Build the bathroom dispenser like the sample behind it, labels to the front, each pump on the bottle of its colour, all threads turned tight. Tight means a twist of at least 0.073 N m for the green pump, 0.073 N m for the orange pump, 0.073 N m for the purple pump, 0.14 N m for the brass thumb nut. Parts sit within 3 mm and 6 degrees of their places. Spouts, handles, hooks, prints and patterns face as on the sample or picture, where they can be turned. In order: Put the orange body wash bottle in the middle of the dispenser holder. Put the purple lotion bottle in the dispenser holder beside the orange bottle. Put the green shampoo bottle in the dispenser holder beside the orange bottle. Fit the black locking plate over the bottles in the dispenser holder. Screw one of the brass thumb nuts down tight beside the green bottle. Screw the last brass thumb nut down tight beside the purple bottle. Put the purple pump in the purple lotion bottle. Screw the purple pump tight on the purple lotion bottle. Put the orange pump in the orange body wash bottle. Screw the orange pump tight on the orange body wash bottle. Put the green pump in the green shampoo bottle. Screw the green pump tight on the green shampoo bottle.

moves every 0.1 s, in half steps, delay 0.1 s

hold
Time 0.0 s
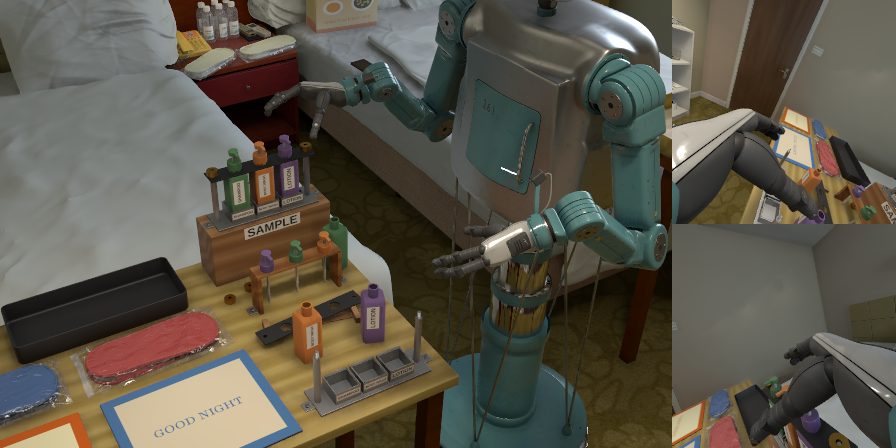C534 R477707664444545431417471548096t515488623i521606624m504606625e562740728 L553718560426543552555494583096t515512623i524395624m506394625e649740592

hold
Li501500500
Li502500500m501500500
Lm502500500
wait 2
Li501500500
hold
Li500502501
L492504501500502500500t500495501i500509501m500506500
L480512504498504498500t500489501i500514501m500512500
L461524509495506495500t500489501i500512500m500512500
L443536513493510493500t500487500i500509500m500512500
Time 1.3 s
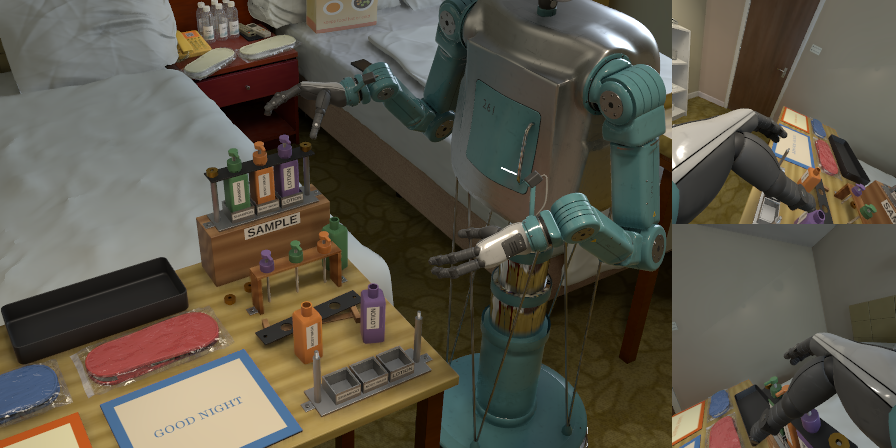C534 R477707664444545431417471548096t515488623i521606624m504606625e562740728 L549720561428545553557495582081t515502624i524408626m506404625e646740591

L426544517493514493500t500495500i500504500m500505500
L416550520491514493500t500495500m500505500
L412554521491516491500t500496500i500502500e450494472
L410554521489516491500t500488500i500505500m500505500e451490464
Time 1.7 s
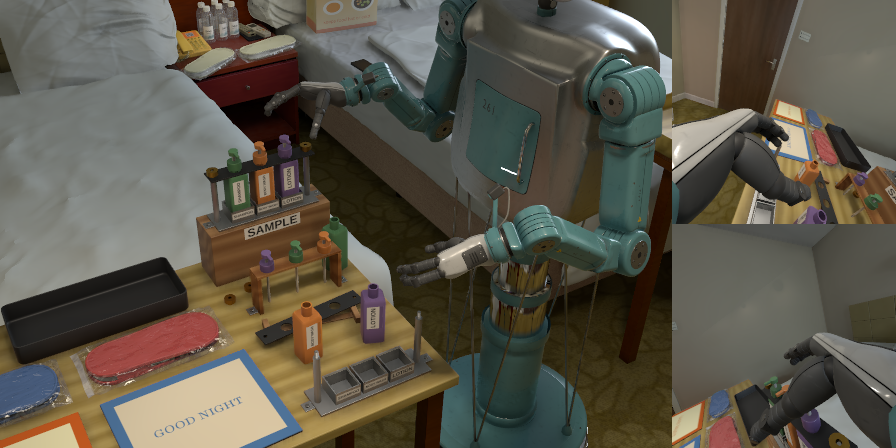C534 R477707664444546431417471548096t515488623i521606624m504606625e562740728 L533730565436552557565496576068t515495624i524412626m506411625e636740587

L410556519489516491500t500497500i500501500m500501500e444488471
L410556521489514491500t500502500i500499500
L410554523489516493500e435482476
L410554523487516494500e436476468
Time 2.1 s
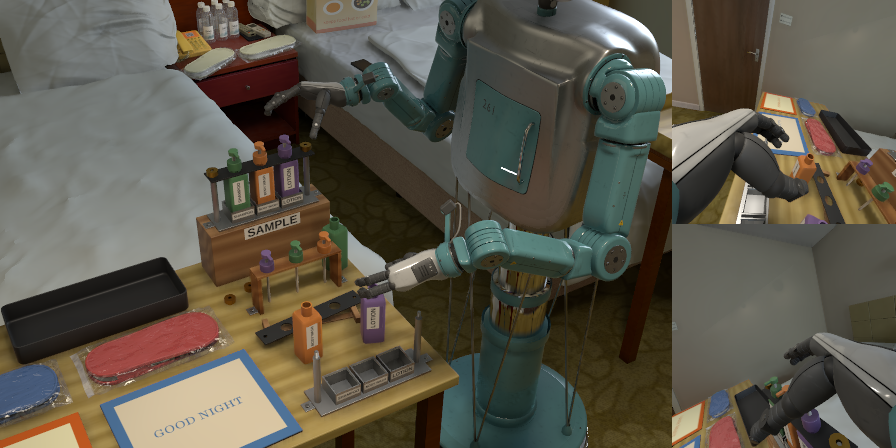C534 R477707664444545431417471548096t515488623i521606624m504606625e562740728 L514742570447560560573497568064t515493624i524413626m506413625e623737582

L410554519487514494500e433468464
L410554521489514493500e426462469
L416552520489514493500e426456469
L426546519489512495500e428454473
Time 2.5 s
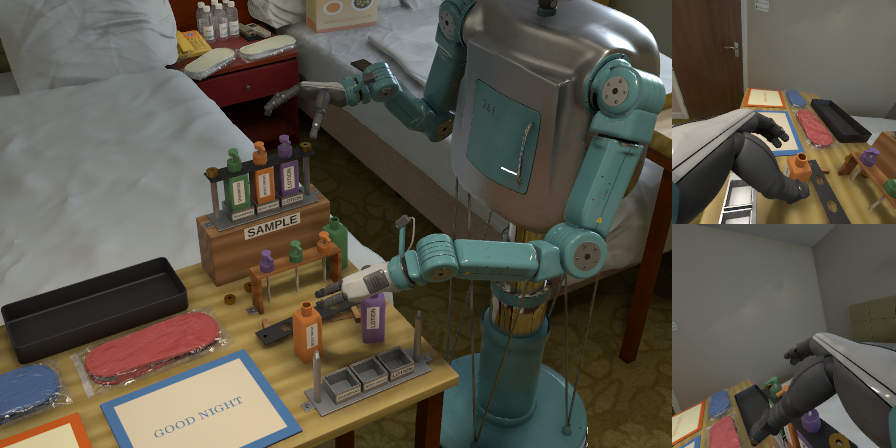C534 R477707664444545431417471548096t515488623i521606624m504606625e562740728 L497754575457567560581499559066t515494624i524413626m506413625e608729575

L441534511492510497500e440460485
L461524507496506498500e454472500
L478512505498504498500e474486503
L490504503e488496503
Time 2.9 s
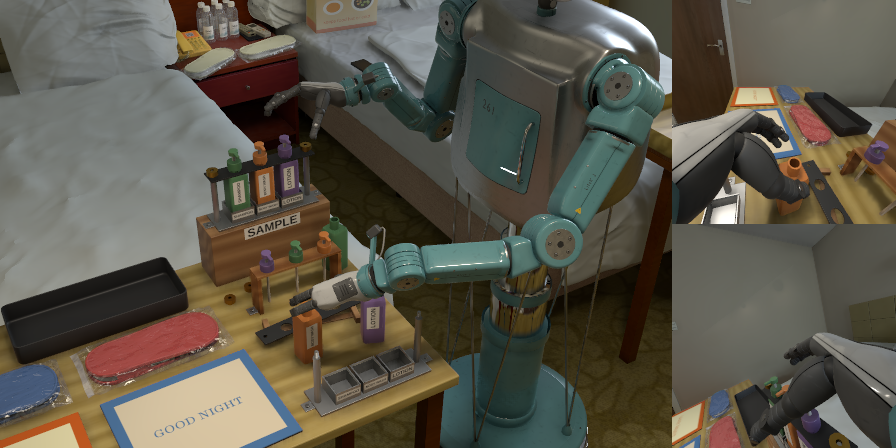C534 R477707664444545431417471548096t515488623i521606624m504606625e562740728 L488759577461570560584500555066t515494624i524413626m506413625e599723573

Le498500500
hold
hold
L500512502
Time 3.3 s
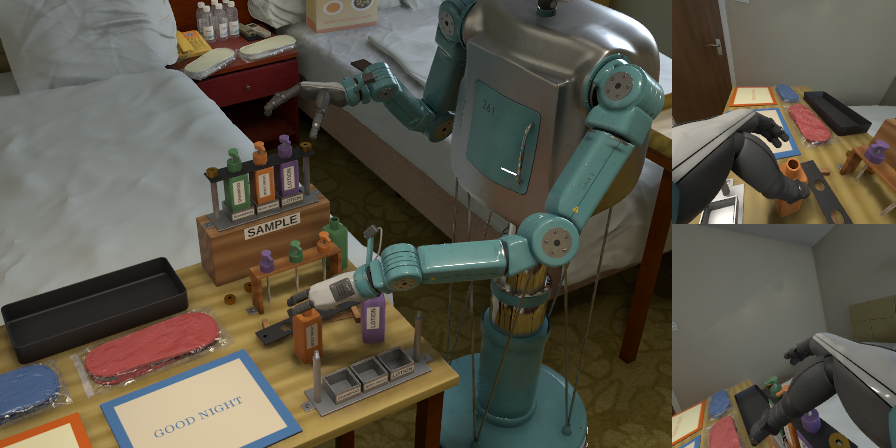C534 R477707664444545431417471548096t515488623i521606624m504606625e562740728 L487759577462571559584500555066t515494624i524413626m506413625e598723573

L498524502
L497540506498500500500
L495548507498500502500
L495548509
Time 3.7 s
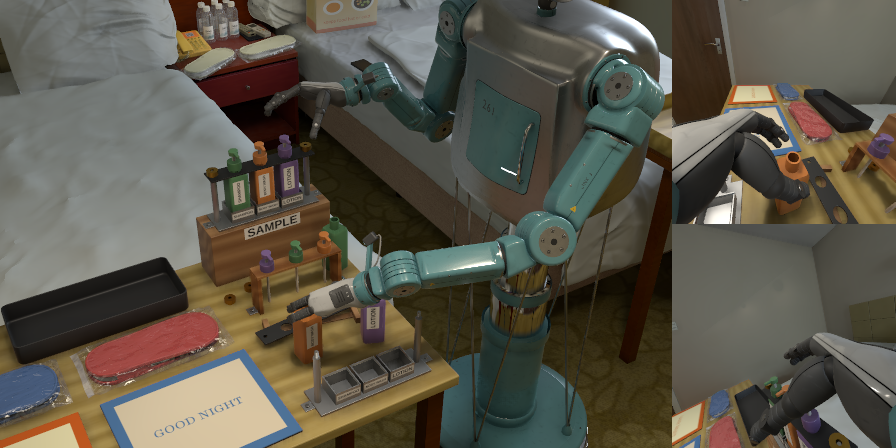C534 R477707664444545431417471548096t515488623i521606624m504606625e562740728 L487765578461571559584500554066t515494624i524413626m506413625e597723575

L497540506
L497530504
L498520502
L498510502
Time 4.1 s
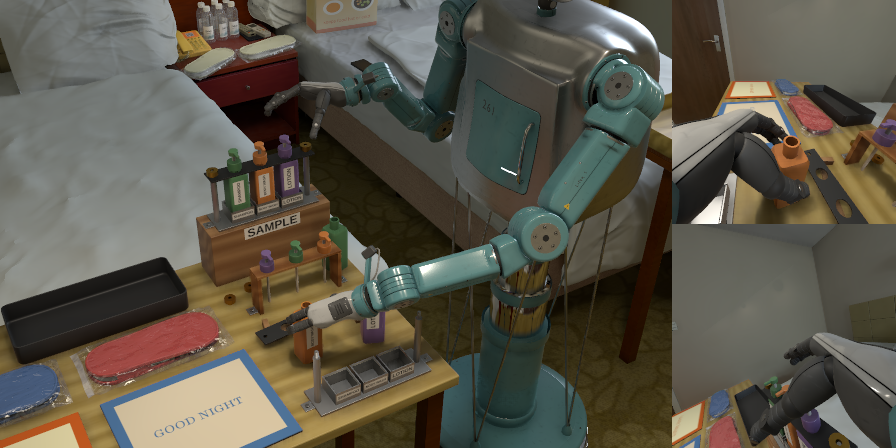C534 R477707664444545431417471548096t515488623i521606624m504606625e562740728 L486773579461571559584501555066t515494624i524413626m506413625e594723578

hold
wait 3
Lt500495500i500505500m501506500
Lt500489500i500510500m501511500
Lt500488500i500511500m500512500
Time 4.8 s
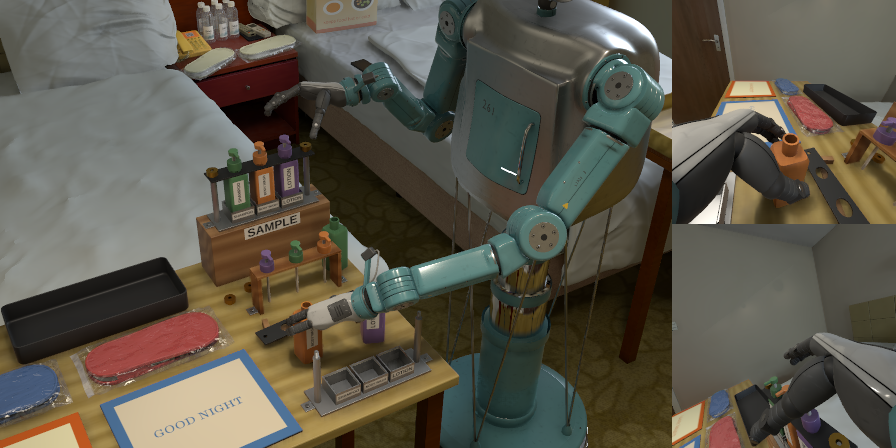C534 R477707664444545431417471548096t515488623i521606624m504606625e562740728 L486774579461571559584501555061t515492624i524416626m506415625e594723579

Lt500489500i500510500m500507500
Lt500497500m500505500
Li500502499m500502499
Lt501490498i499505499m500505498
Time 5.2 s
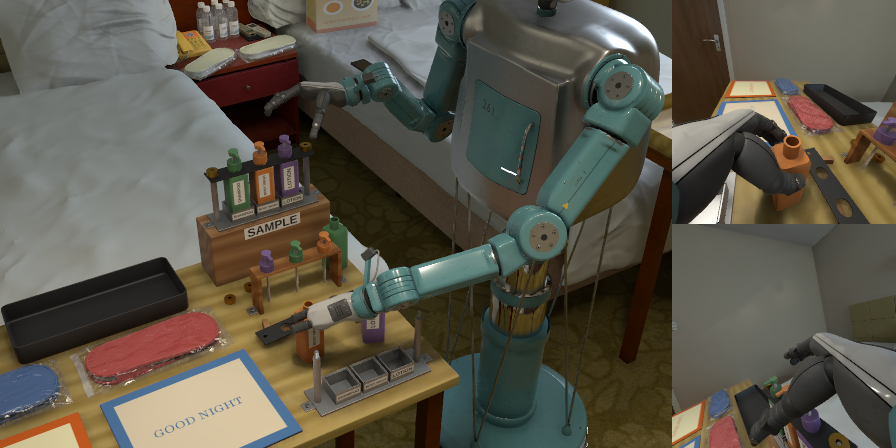C534 R477707664444545431417471548096t515488623i521606624m504606625e562740728 L486774579461571559584501555044t515483625i524424626m507424626e594723579

Lt501481496i499508498m499508497
Lt501479496i499509499m499508498
Lt501479496i499511498m500511498
Li499512498
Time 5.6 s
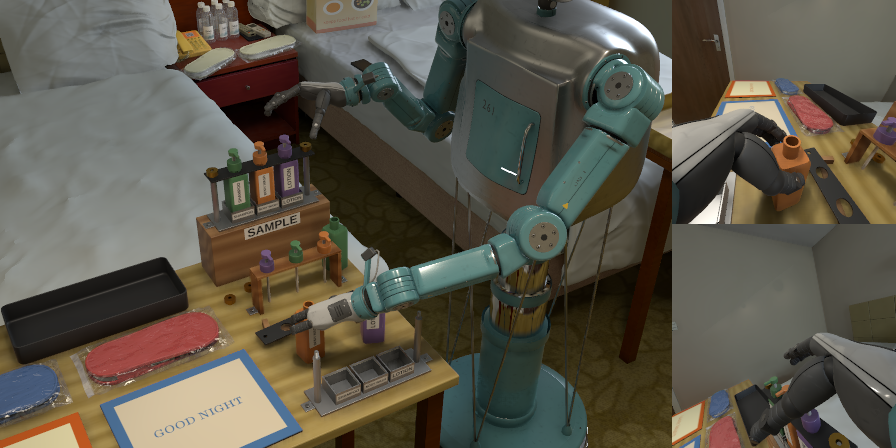C534 R477707664444545431417471548096t515488623i521606624m504606625e562740728 L486774579461571559584501555041t515482624i523425625m506425625e594723579

hold
hold
L500486500
L504468498
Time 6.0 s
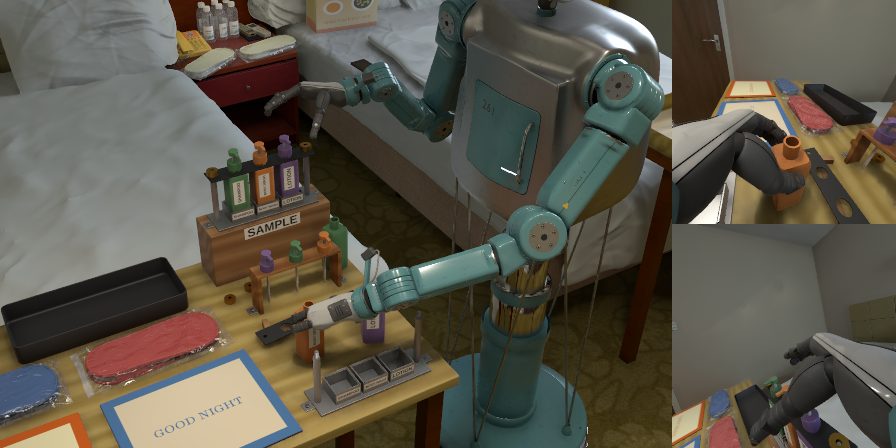C534 R477707664444545431417471548096t515488623i521606624m504606625e562740728 L486774579461571559584501555041t515482624i524426625m507426625e594723578

L519450488500502500500t501480496i499510498m499510497
L539444475500504500500
L561450458500504500500
L576460448502506500500t502481496m500509497
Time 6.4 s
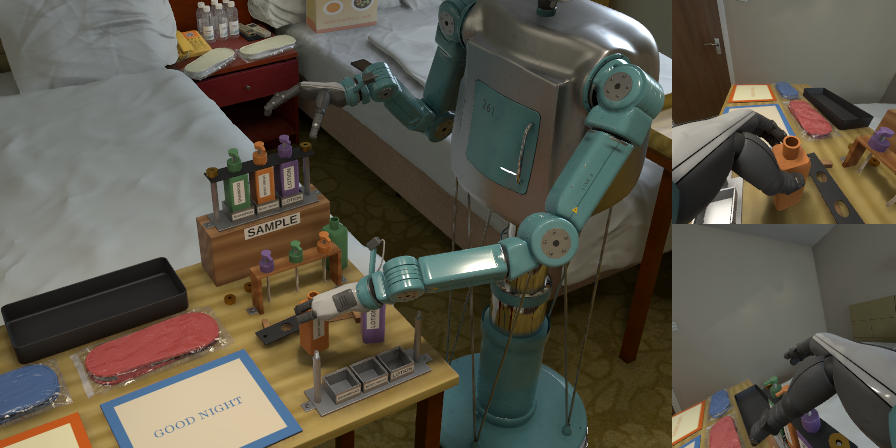C534 R477707664444545431417471548096t515488623i521606624m504606625e562740728 L490765577462571559584501554041t515482624i523426625m506426625e600725574

L586470445502506500500
L588478445500506500500
L581494450t501480496
L565508458500504500500
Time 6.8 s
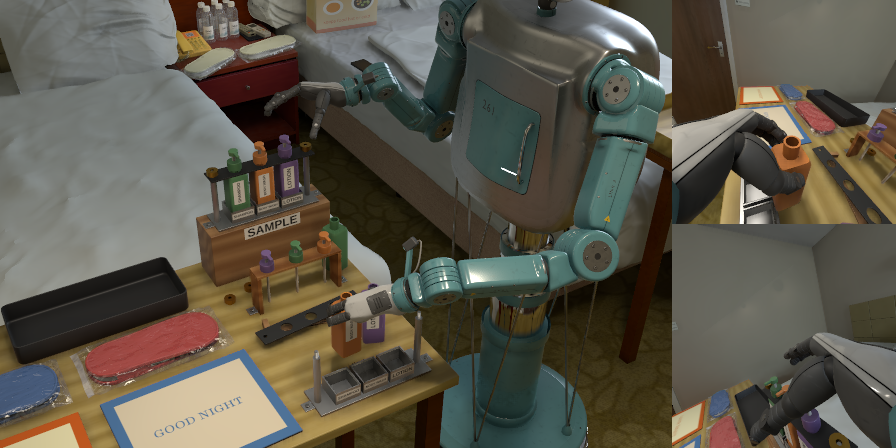C534 R477707664444545431417471548096t515488623i521606624m504606625e562740728 L507758565464571560586501551041t515482624i523426625m507426625e616726564

L541520473502504500500
L519524488
L503518496
hold
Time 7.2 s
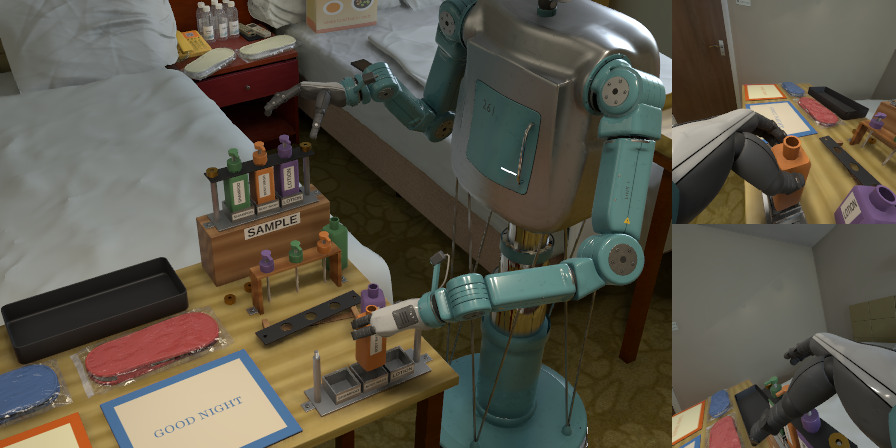C534 R477707664444545431417471548096t515488623i521606624m504606625e562740728 L517762559465571562587500549041t515482624i523426625m507426625e624726562

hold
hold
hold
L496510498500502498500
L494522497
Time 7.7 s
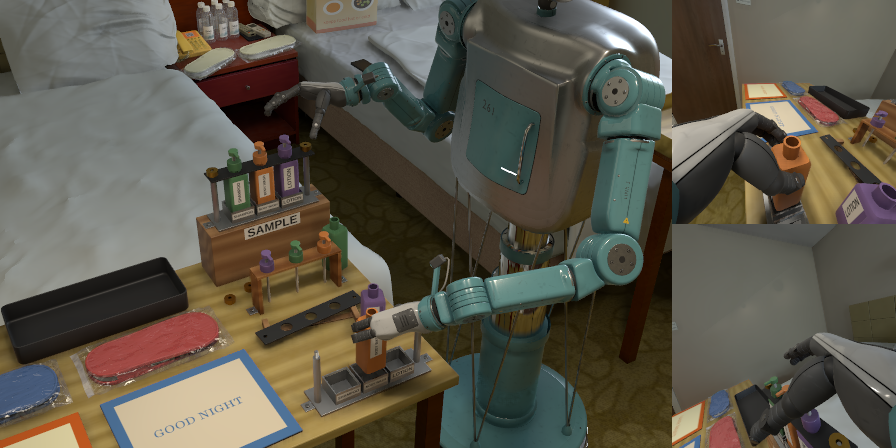C534 R477707664444545431417471548096t515488623i521606624m504606625e562740728 L516763559466571562587500548041t515482624i523426625m507426625e623726562

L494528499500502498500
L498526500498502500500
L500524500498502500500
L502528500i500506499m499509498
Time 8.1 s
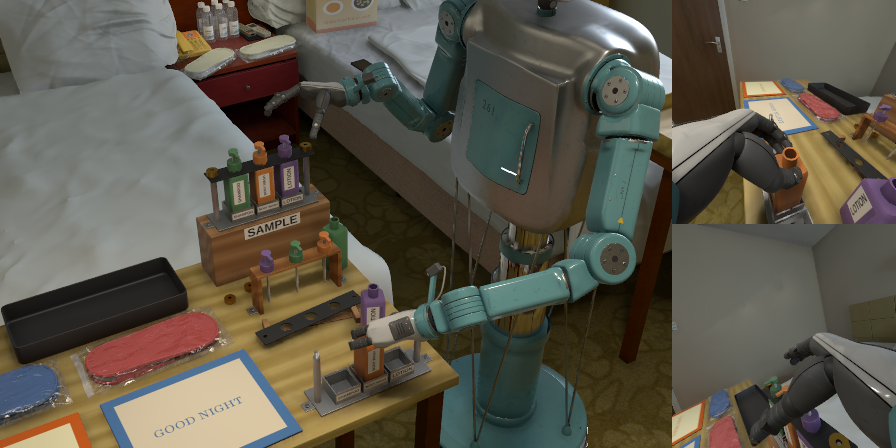C534 R477707665444545431417471548096t515488623i521606624m504606625e562740728 L515767559467571562588500547028t518475623i523435624m507428624e621726563

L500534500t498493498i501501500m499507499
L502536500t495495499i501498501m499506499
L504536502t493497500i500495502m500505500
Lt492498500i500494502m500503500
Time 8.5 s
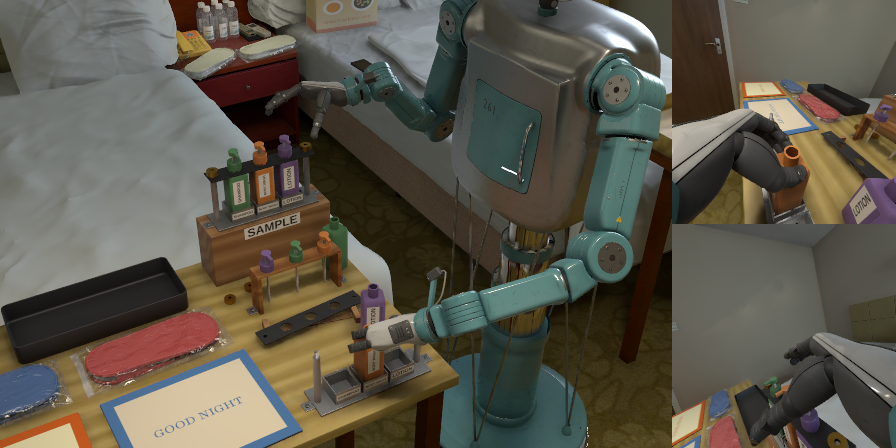C534 R477707665444545431417470548096t515488623i521606624m504606625e562740728 L515768558465570562588502547029t523477624i524438623m506428625e619726564

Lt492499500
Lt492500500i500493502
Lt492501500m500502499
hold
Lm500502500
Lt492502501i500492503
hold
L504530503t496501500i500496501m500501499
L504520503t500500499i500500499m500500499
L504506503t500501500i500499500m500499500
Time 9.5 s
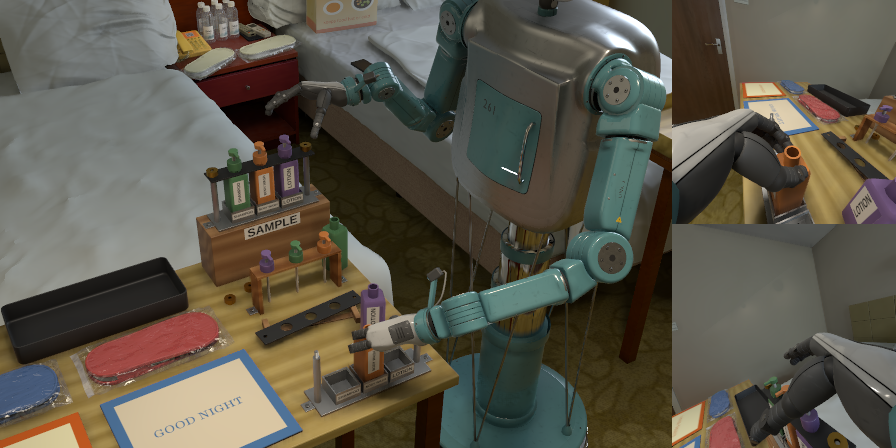C534 R477707665444545431417471548096t515488623i521606624m504606625e562740728 L515768558466570562588501547029t524477623i525438623m506428625e620727564

L502490504t499502500i500498500m500498500
L502478504t499504500i500497500m500498500e506490487
L500472502t499505500i500494501m500497500
L500480500t496510501i500486502m500492500
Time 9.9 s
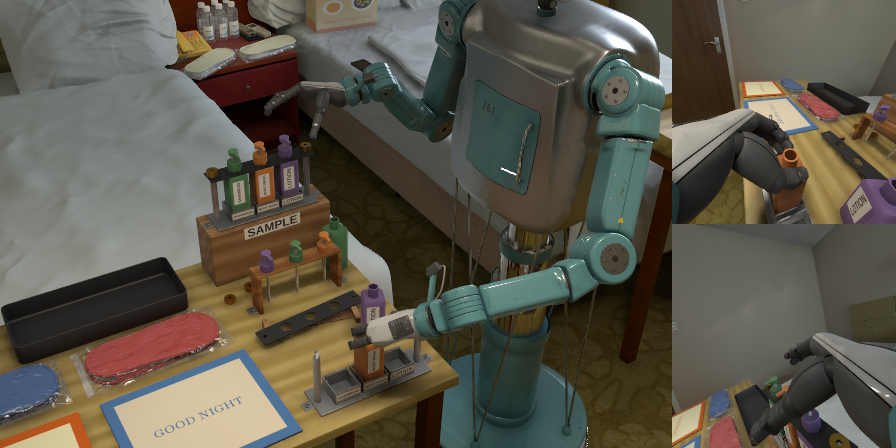C534 R477707664444545431417470548096t515488623i521606624m504606625e562740728 L515766559467571562588500547034t523480623i525435623m507426625e621726562

Lt494514501i500480502m500487500
Lt494511501i499483502
Lt496506500
Lt497502500
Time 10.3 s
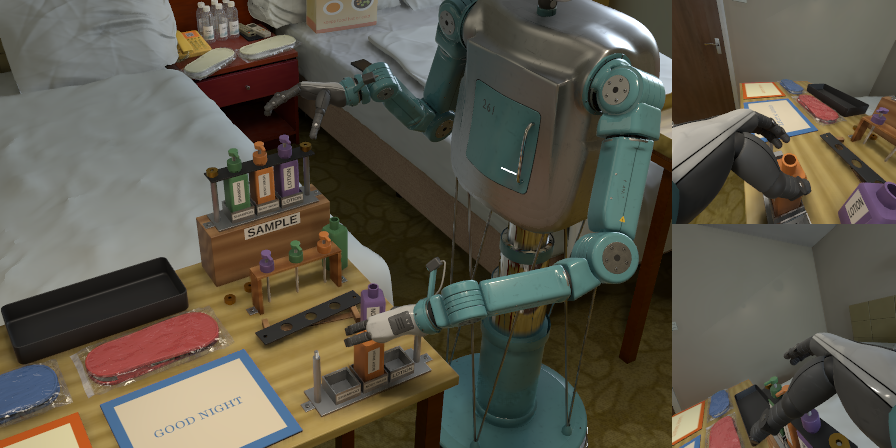C534 R477707664444545431417471548096t515488623i521606624m504606625e562740728 L515764559467571562588500547065t517493625i524413626m507413625e621725561

Li500499500
hold
L500500500
L500492500500494500500
L502482502500488500500
L505470507500478500500
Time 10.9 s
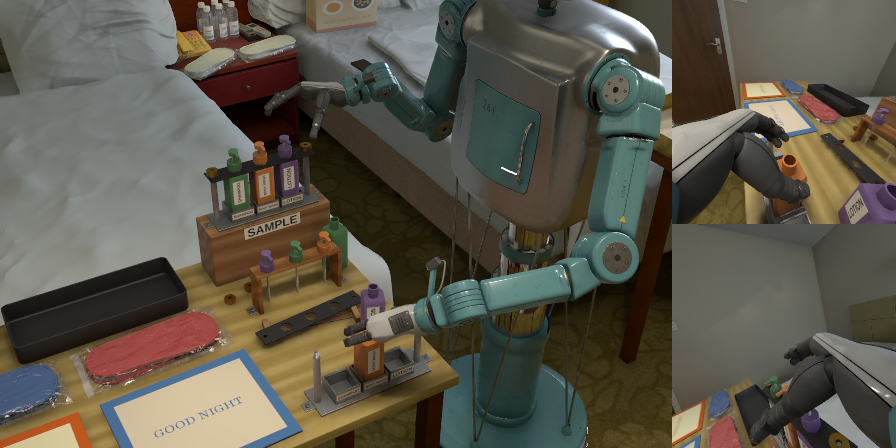C534 R477707664444545431417471548096t515488623i521606624m504606625e562740728 L515763559466571561587500549066t515494625i524413626m507412625e623725561

L506462515502470500500
L508458529502466500500
L509460541500462500500
L510466547500460500500
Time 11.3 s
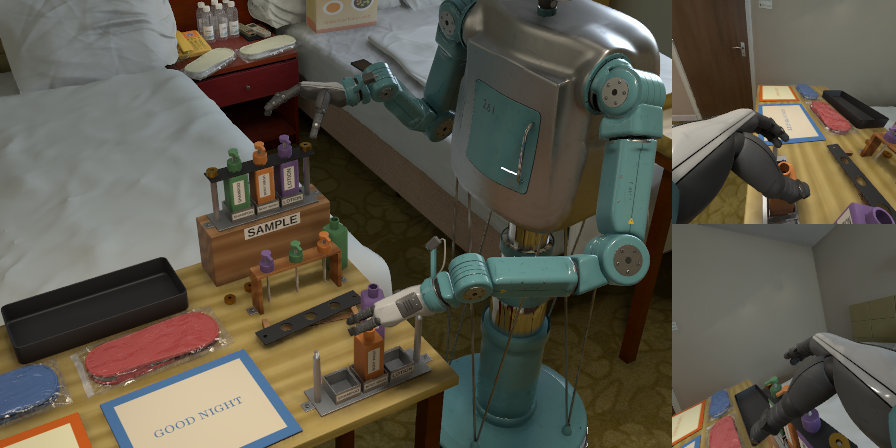C534 R477707664444545431417471548096t515488623i521606624m504606625e562740728 L516755563454571553575499566066t515494625i524413626m507412625e629730567

L512474551500458500500
L513484555500458500500
L513490559500460500500
L513494559500460500500e495526587
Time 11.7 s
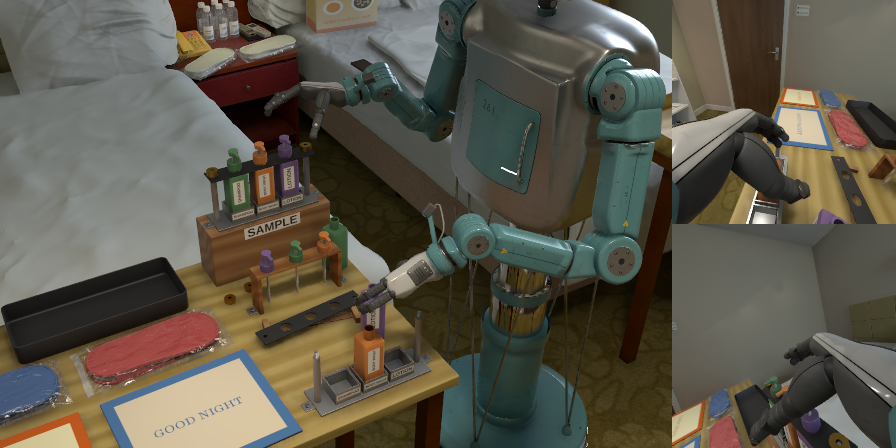C534 R477707664444545431417471548096t515488623i521606624m504606625e562740728 L518750573440571537552499585066t515494625i524413626m507412625e630739586

L511498559500460500500e496516565
L511502559498460500500e492510553
L511508559498460500500e488506548
L511518555500460500500e485504540
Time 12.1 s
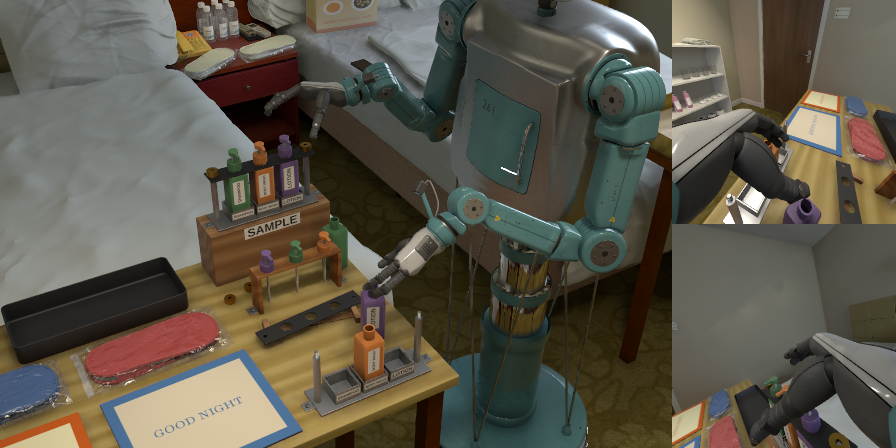C534 R477707664444545431417471548096t515488623i521606624m504606625e562740728 L521750585432571518526500597066t515494625i524413626m507412625e629742598

L510530547500460500500e480500531
L506538535500462500500e477498523
L503540522500468500500e476498517
L501534512500476500500e479498509
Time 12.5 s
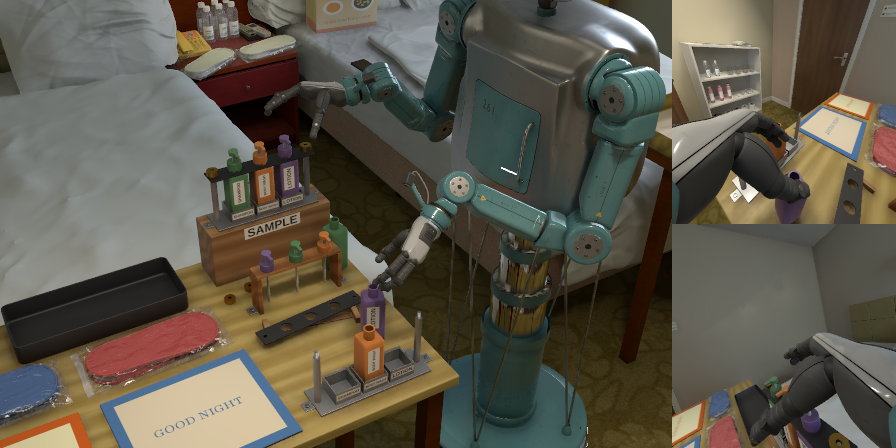C534 R477707664444545431417471548096t515488623i521606624m504606625e562740728 L522755593429571501501500600066t515494625i524413626m507412625e626742603

L501522506500484500500e484498502
L500510502
L500504500
hold
